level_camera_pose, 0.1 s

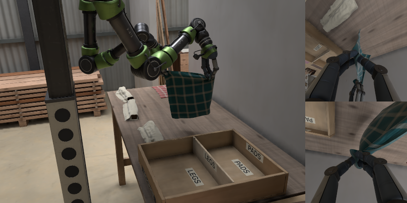R 270 369 1329, 14 99 7, -53 1 85, 0, tips 0 -6 146, 12 6 147, -12 6 148. L 46 369 1407, 33 93 -16, 43 0 90, 0, tips 0 7 147, 12 -5 148, -12 -7 147. Base. Camera 685, -2 35 94, 100 4 0
R567592582514599507447501585000t500500500i500500500m500500500 L511592602533593484543500590000t500500500i500500500m500500500 B500500500

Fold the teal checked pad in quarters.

R568592582515599507447502585000t500515493i500489495m500487494 Lt500485493i500512494m500511495
